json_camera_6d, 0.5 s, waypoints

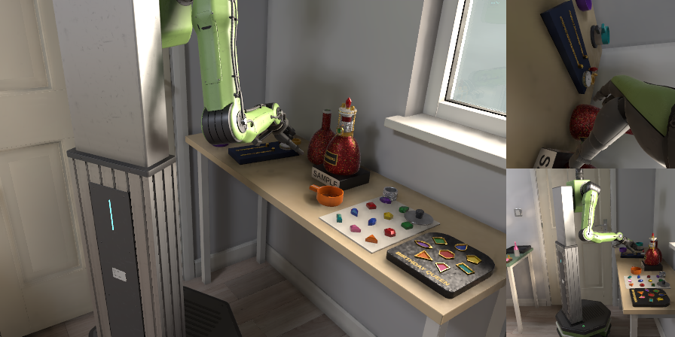R 139 -77 1454, 69 57 45, -25 -39 89, 71, tips 15 -12 123, 15 106 124, 6 44 74, -10 41 66. Base. Camera 1378, 2 -91 -41
{"arm": {"position": [0.139, -0.077, 1.454], "rotation": [-0.678, 0.724, 0.130, -0.249, -0.393, 0.885], "gripper": 0.071, "thumb": [0.015, -0.012, 0.123], "index": [0.015, 0.106, 0.124], "middle": [0.006, 0.044, 0.074], "ring": [-0.010, 0.041, 0.066]}, "base": [0.000, 0.000, 0.000]}

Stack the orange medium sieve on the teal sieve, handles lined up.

{"arm": {"position": [0.139, -0.077, 1.454], "rotation": [-0.677, 0.724, 0.131, -0.248, -0.392, 0.886], "gripper": 0.072, "thumb": [0.016, -0.012, 0.123], "index": [0.015, 0.106, 0.124], "middle": [0.006, 0.043, 0.074], "ring": [-0.010, 0.041, 0.066]}, "base": [0.000, 0.000, -0.250]}
